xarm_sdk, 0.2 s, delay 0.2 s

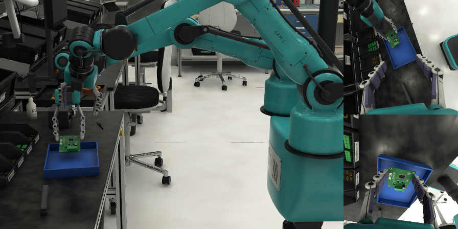R 775 -215 67, -3 18 -98, -99 -16 0, 69. L 698 1 231, 16 -53 -83, -97 7 -23, 85. Camera 450 1468 643, -2 -96 -29, -100 2 0
right.set_servo_cartesian([774.7, -215.0, 66.9, -179.7, 10.6, -80.7])
right.set_gripper_position(504)
left.set_servo_cartesian([698.0, 1.0, 231.0, -164.7, -30.4, -102.0])
left.set_gripper_position(620)

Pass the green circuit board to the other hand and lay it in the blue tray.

right.set_servo_cartesian([754.3, -172.9, 134.4, -171.6, 21.0, -84.6])
right.set_gripper_position(403)
left.set_servo_cartesian([734.5, -59.6, 214.8, -168.5, -25.7, -95.9])
left.set_gripper_position(595)
